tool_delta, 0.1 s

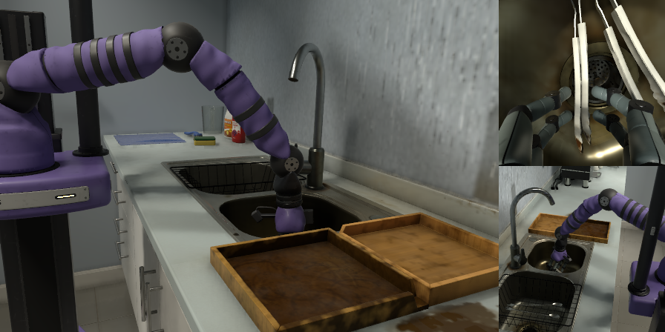R 115 438 856, 10 99 -1, 15 -1 99, 26, tips 18 -21 146, 18 21 146, -18 23 146, -18 -22 146. Camera 1132, 1 23 97, 100 -2 0

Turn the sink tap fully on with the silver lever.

R500500499500500500503t500499500i500501500m500501500r500499500
